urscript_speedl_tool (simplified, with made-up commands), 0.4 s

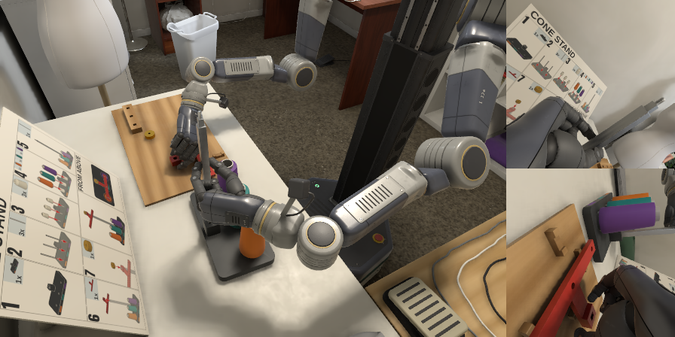R -182 632 638, -57 77 -29, 45 0 -89, 24, tips 15 20 124, 15 74 125, 7 44 74, -10 40 66, -21 39 59. L -71 433 419, -39 0 92, 92 0 39, 1, tips 17 -36 124, 16 -59 125, 7 -45 63, -10 -43 56, -22 -42 51. Base. Camera 663, 2 72 69, 100 -3 0

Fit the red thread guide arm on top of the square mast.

right: speedl(in_tool([0.001, 0.001, 0.000, 0.00, 0.00, 0.00]), a=5)
right: rq_move(211)
right: set_thumb([0.000, 0.013, 0.000])
right: set_index([0.000, -0.013, 0.000])
right: set_middle([0.000, 0.000, 0.000])
right: set_ring([0.000, 0.000, 0.000])
right: set_little([0.000, 0.000, 0.000])
left: speedl(in_tool([0.000, 0.000, 0.000, 0.00, 0.00, 0.00]), a=5)
left: rq_move(255)
left: set_thumb([0.000, 0.000, 0.000])
left: set_index([0.000, 0.000, 0.000])
left: set_middle([0.000, 0.000, 0.000])
left: set_ring([0.000, 0.000, 0.000])
left: set_little([0.000, 0.000, 0.000])
set_base([0.000, 0.000, 0.000])
